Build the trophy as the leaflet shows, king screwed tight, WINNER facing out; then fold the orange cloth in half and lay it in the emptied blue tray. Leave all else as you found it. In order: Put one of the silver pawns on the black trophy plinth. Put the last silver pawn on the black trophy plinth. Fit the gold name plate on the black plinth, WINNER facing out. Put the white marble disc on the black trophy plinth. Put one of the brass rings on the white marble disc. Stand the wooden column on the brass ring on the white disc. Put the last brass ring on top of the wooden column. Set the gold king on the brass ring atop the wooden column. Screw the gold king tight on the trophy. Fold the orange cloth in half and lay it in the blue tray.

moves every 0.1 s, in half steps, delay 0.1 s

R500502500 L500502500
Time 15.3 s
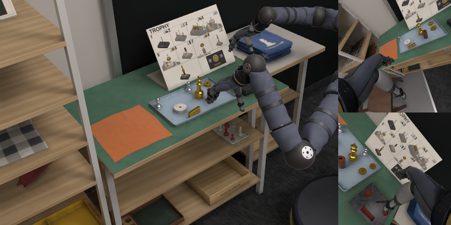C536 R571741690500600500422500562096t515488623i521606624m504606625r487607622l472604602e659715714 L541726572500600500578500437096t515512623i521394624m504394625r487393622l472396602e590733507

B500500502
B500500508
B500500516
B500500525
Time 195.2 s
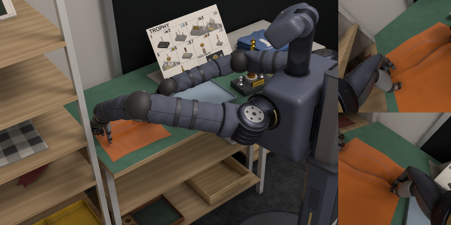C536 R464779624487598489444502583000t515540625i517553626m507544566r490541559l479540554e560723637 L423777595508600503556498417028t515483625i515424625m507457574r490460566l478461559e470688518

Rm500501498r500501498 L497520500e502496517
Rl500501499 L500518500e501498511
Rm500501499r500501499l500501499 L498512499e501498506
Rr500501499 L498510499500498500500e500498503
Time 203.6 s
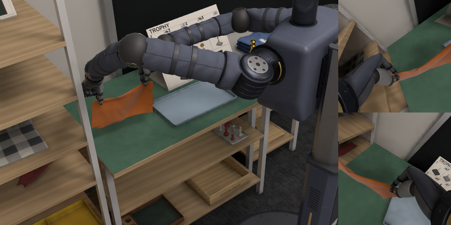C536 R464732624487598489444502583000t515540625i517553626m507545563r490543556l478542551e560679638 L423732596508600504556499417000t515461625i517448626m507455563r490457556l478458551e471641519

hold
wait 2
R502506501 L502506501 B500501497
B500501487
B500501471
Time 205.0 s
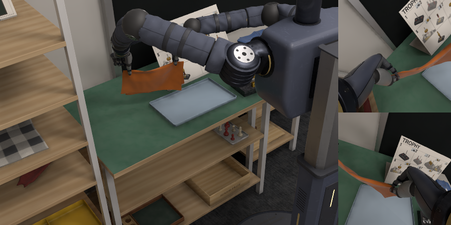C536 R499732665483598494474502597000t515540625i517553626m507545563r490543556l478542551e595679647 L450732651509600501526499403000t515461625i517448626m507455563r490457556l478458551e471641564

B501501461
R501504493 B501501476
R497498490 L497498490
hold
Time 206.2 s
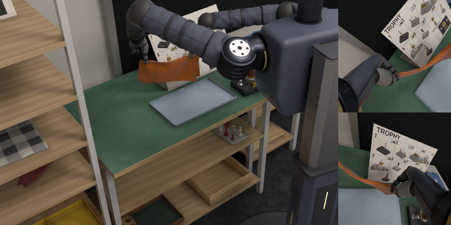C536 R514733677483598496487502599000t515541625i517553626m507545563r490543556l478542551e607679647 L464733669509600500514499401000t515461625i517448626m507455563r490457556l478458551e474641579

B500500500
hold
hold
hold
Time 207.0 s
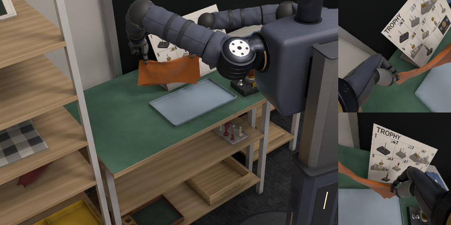C536 R514733677483598496487502599000t515541625i517553626m507545563r490543556l478542551e607679647 L464733669509600500514499401000t515461625i517448626m507455563r490457556l478458551e474641579

hold
hold
hold
hold
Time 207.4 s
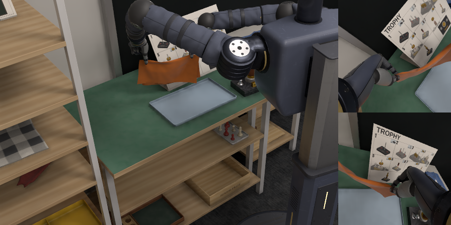C536 R514733677483598496487502599000t515541625i517553626m507545563r490543556l478542551e607679647 L464733669509600500514499401000t515461625i517448626m507455563r490457556l478458551e474641579

hold
hold
hold
hold
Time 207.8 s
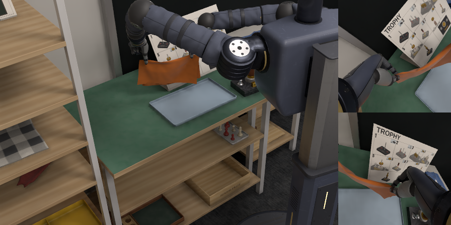C536 R514733677483598496487502599000t515541625i517553626m507545563r490543556l478542551e607679647 L464733669509600500514499401000t515461625i517448626m507455563r490457556l478458551e474641579

hold
hold
hold
hold
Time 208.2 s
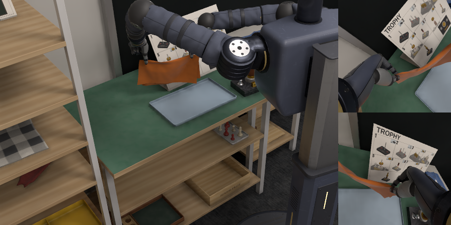C536 R514733677483598496487502599000t515541625i517553626m507545563r490543556l478542551e607679647 L464733669509600500514499401000t515461625i517448626m507455563r490457556l478458551e474641579

hold
hold
hold
hold
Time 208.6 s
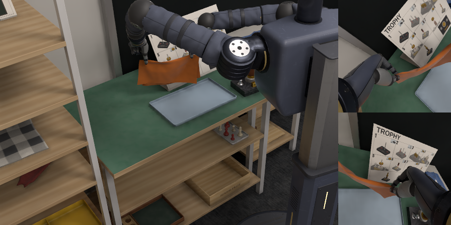C536 R514733677483598496487502599000t515541625i517553626m507545563r490543556l478542551e607679647 L464733669509600500514499401000t515461625i517448626m507455563r490457556l478458551e474641579

hold
hold
hold
R508502506500490500500 L513502490500490500500
R517502513500480500500 L525502481500480500500e526454515
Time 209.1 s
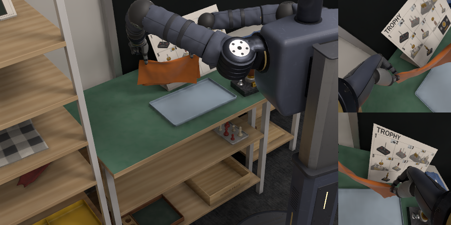C536 R514733677483598496487502599000t515541625i517553626m507545563r490543556l478542551e607679647 L464733669509600500514499401000t515461625i517448626m507455563r490457556l478458551e474641579

R521502516500480500500 L529500479500480500500e534448518
R519500515500482500500 L526500482499482502500e533458520
R514500511500484500500 L521502483499484502500e525468514
R508502509502486501500 L517504485500486500500e514480505
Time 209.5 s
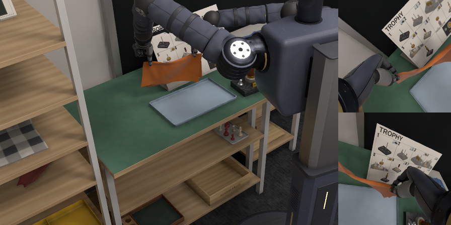C536 R517733680484598493473502596000t515541625i517553626m507545563r490543556l478542551e613679650 L469733666509600501528498404000t515461625i517448626m507455563r490457556l478458551e480632583

R507504508502488501500 L515504487501488498500e505488496
R508502506500490500500 L516502489500488500500e501494493
R509500507499490502500 L517502488500488500500e496496489
R511500509499484502500 L525502484500484500500
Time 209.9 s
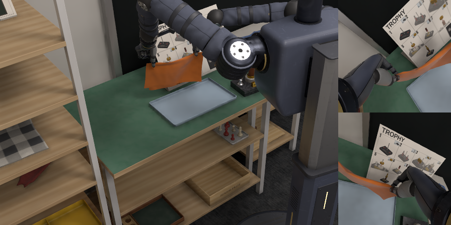C536 R519733682484598492464502593000t515541625i517553626m507545563r490543556l478542551e617680652 L472733663509600501536498407000t515461625i517448626m507455563r490457556l478458551e482629583

R513502513500480500500 L530504480500480500500e464522462
R512504514500478500500 L532504479500478500500e465528463
R512504514500478500500 L532504479500478500500e478520476
R510502510500484500500 L524502486500486500500e492508491
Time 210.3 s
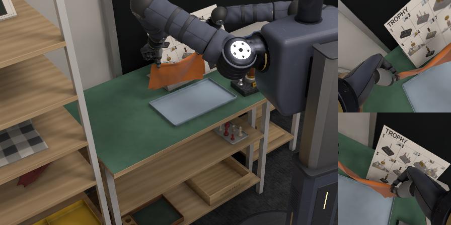C536 R521733685485598490452502588000t515541625i517553626m507545563r490543556l478542551e620680653 L478733660508600503549498413000t515461625i517448626m507455563r490457556l478458551e476633577

L511500496500494500500e500498500
hold
hold
hold
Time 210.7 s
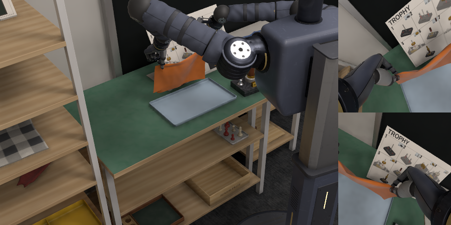C536 R522733686486598489446502584000t515541625i517553626m507545563r490543556l478542551e622680654 L481733658508600503555498416000t515461625i517448626m507455563r490457556l478458551e474635575

R501502498
R504500498 L502500497
R505498496 L502496497
L502496497
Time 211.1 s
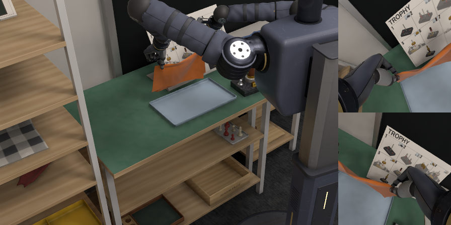C536 R522734686486598489446502584000t515541625i517553626m507545563r490543556l478542551e622680654 L480734658508600503555498416000t515461625i517448626m507455563r490457556l478458551e474634575

hold
R500500497
hold
hold
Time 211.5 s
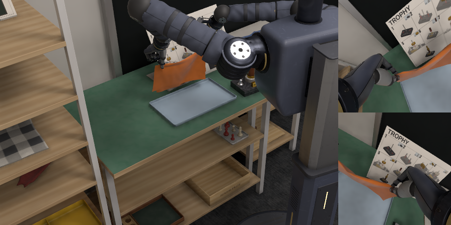C536 R523733686486598489446502584000t515541625i517553626m507545563r490543556l478542551e623680654 L481733658508600503555498416000t515461625i517448626m507455563r490457556l478458551e474634575

hold
R501510498e499506502 L501510498e501508498
R501526498e500522500 L501526498e501524498
R501544498e500538500 L501544498e500538500
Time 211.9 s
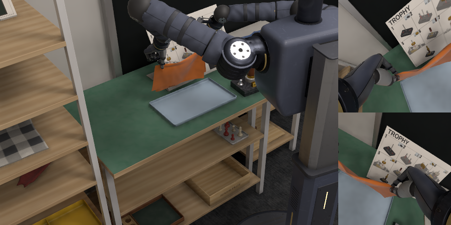C536 R523734686486598489446502584000t515541625i517553626m507545563r490543556l478542551e623681654 L481734658508600503555498416000t515461625i517448626m507455563r490457556l478458551e474635575

R500552500e498546499 L501552498e499546502
R500554500e498548499 L500556497e499548502
R500548497e498544499 L500550497e500544500
R502536497e500538500 L502538497e501536498
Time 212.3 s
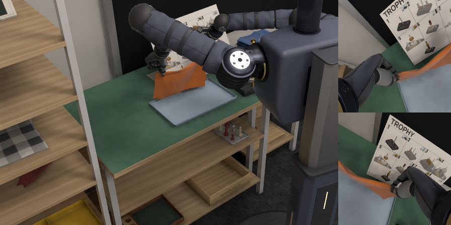C536 R523744686486598489446502584000t515541625i517553626m507545563r490543556l478542551e622690654 L481744658508600503555498416000t515461625i517448626m507455563r490457556l478458551e474645575

R502520497e500526503 L501520498e504522495
L501506498e504506498
Le503496500
hold
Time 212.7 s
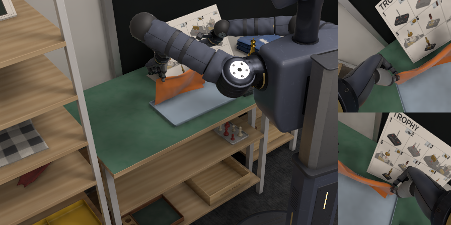C536 R523749686486598489446502584000t515541625i517553626m507545563r490543556l478542551e623696654 L481749658508600503555498416000t515461625i517448626m507455563r490457556l478458551e474651575

hold
hold
hold
hold
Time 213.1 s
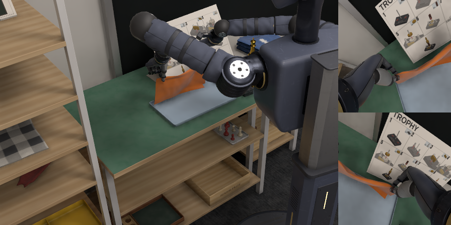C536 R523749686486598489446502584000t515541625i517553626m507545563r490543556l478542551e623696654 L481749658508600503555498416000t515461625i517448626m507455563r490457556l478458551e474650575

hold
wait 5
R509514485 L511516483
R518528471 L519530469502500501500
R526536460 L526536457
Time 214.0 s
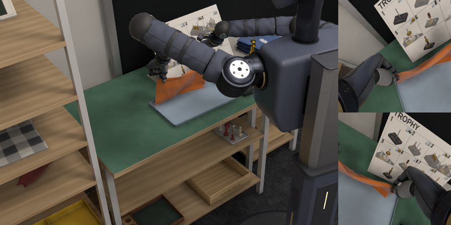C536 R524751684486598489446502584000t515541625i517553626m507545563r490543556l478542551e624697654 L482751656508600503555498416000t515461625i517448626m507455563r490457556l478458551e474651575

R530536455 L531536453
R531536450 L532536452
R532536452 L531538453
R530538455e526514502 L529538456e489522491
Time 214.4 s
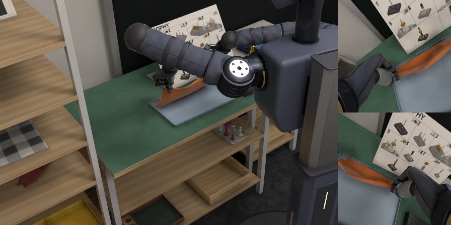C536 R530758674486598489446502584000t515541625i517553626m507545563r490543556l478542551e630702655 L488759647508600504555499416000t515461625i517448626m507455563r490457556l478458551e470657570

R527540458 L527540458e498512503
R524542463 L525544461e500514510
R521544466 L523544467e500518513
R520544470 L520544470e513504533
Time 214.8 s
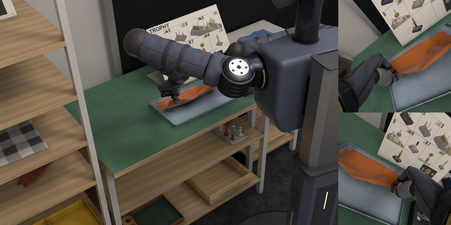C536 R535767666486598489446502584000t515541625i517553626m507545563r490543556l478542551e636706655 L494767638508600504555499416000t515461625i517448626m507455563r490457556l478458551e468662570

R519544472 L518546473e530484559
R517542475 L518542476e547472580
R514538478 L516536477e561470588
R508522486 L509520485e548478562
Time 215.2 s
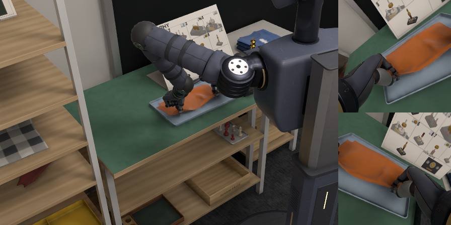C536 R539776660486598489446502584000t515541625i517553626m507545563r490543556l478542551e639711654 L497776633508600504554499416000t515461625i517448626m507455563r490457556l478458551e474661581

R505508494 L502508494e520488523
Le505494504
hold
hold
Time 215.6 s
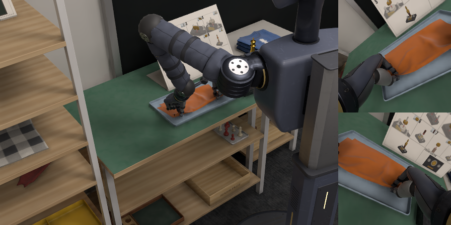C536 R540778659486598489446502584000t515541625i517553626m507545563r490543556l478542551e639713653 L498778631508600504555499416000t515461625i517448626m507455563r490457556l478458551e480659589

hold
hold
hold
hold
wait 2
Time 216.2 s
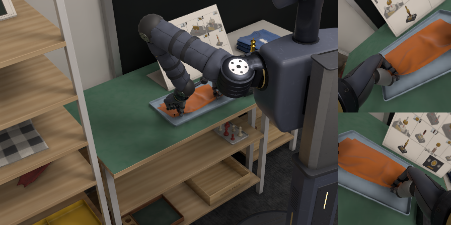C536 R540778659486598489446502584000t515541625i517553626m507545563r490543556l478542551e639713653 L498778632508600504555499416000t515461625i517448626m507455563r490457556l478458551e480659589

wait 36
Rt503525489i504474488m500500501r500499501l500500501 Lt503474489i505525488m500500501r500500501
Rt501506496i501493496m500499505r500498504l501498504 Lt501492495i501506496m500501505r500500503l500501501
Rt500487499i498514500m500501508r500498508l501498506 Lt500511499i499486500m500502508r500502508l501502505
Rt500481499i498519499m500499509r500498508l501498506 Lt500517499i498478500m500500506r500502505l501502508
Rt500478500i498522499m500499507l500499504 Lt500521501i499478500m500500504r500501503
